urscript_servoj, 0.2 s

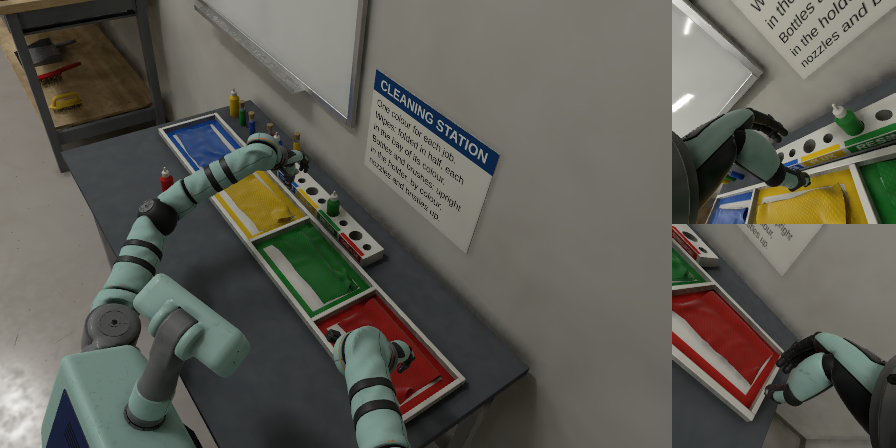R joints 169 74 -120 117 -109 73 -125, 578 -146 152, 4 3 -100, 100 -1 4, 27, tips 13 19 104, 18 59 105, 3 59 105. L joints 102 78 -45 68 85 -88 61, 755 452 150, 19 7 -98, -91 -37 -21, 57, tips 13 -4 105, 18 -74 105, 3 -74 105. Torso joints 42. Base. Camera 108 -506 1066, 47 56 -68, 80 -59 7
servoj([2.9553, 1.2850, -2.0957, 2.0454, -1.9004, 1.2812, -2.1904]) # right
rq_move(169) # right
set_thumb([0.013, 0.019, 0.104]) # right
set_index([0.018, 0.059, 0.105]) # right
set_middle([0.003, 0.059, 0.105]) # right
servoj([1.7866, 1.3536, -0.7898, 1.1933, 1.4759, -1.5413, 1.0687]) # left
rq_move(76) # left
set_thumb([0.013, -0.004, 0.105]) # left
set_index([0.018, -0.074, 0.105]) # left
set_middle([0.003, -0.074, 0.105]) # left
set_torso([0.042])
set_base([0.000, 0.000, 0.0000])

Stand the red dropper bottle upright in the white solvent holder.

servoj([2.9553, 1.2841, -2.0960, 2.0453, -1.9010, 1.2816, -2.1900]) # right
rq_move(170) # right
servoj([1.7464, 1.4608, -0.7834, 1.2661, 1.5296, -1.6203, 1.1657]) # left
set_index([0.018, -0.073, 0.105]) # left
set_base([0.000, 0.000, 0.0001])
